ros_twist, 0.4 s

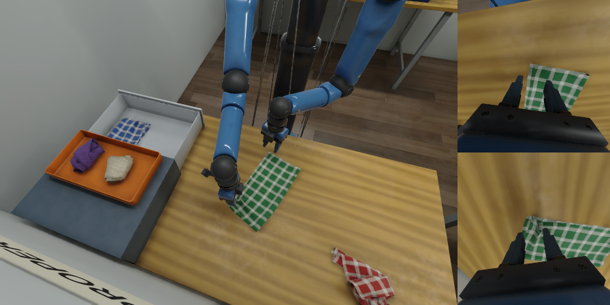R 622 -65 80, -1 10 -100, -100 -7 1, 38. L 349 10 79, 5 -1 -100, 29 96 1, 44. Base. Camera 909 60 885, -49 -22 -84, -35 94 -4

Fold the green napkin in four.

right_twist: {linear: {x: 0.001, y: 0.001, z: 0.005}, angular: {x: 0.00, y: 0.03, z: -0.04}}
right_gripper: {position: 0.038}
left_twist: {linear: {x: 0.001, y: 0.003, z: 0.009}, angular: {x: -0.02, y: 0.01, z: 0.00}}
left_gripper: {position: 0.044}
cmd_vel: {linear: {x: 0.000, y: 0.000}, angular: {z: 0.000}}
